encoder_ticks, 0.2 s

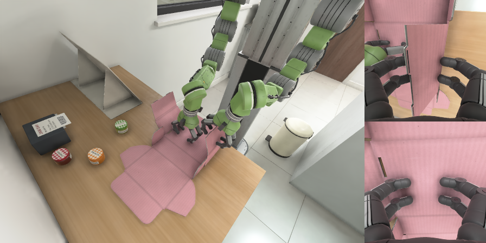R joints -18 10 32 55 140 118 68, 534 -51 1, 1 1 -100, 1 100 1, 46, tips 18 -30 131, 18 32 130, -18 31 130, -18 -31 130. L joints -8 6 38 69 138 143 47, 531 74 101, 0 -24 -97, 1 97 -24, 47, tips 18 32 132, 18 -31 131, -18 -31 131, -18 31 130. Torso joints 733. Base. Camera 981 202 619, -59 -37 -72, -63 77 11
1846,2162,2407,2675,3644,3392,2827,46,18,-30,131,18,32,130,-18,31,130,-18,-31,130,1958,2121,2475,2838,3622,3679,2579,47,18,32,132,18,-31,131,-18,-31,131,-18,31,130,733,0,0,2048

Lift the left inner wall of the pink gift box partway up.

1845,2165,2387,2668,3656,3365,2841,56,18,-32,133,18,39,136,-18,32,131,-18,-31,132,1981,2083,2535,2855,3559,3719,2519,46,18,31,131,18,-31,131,-18,-31,131,-18,31,130,732,0,0,2048
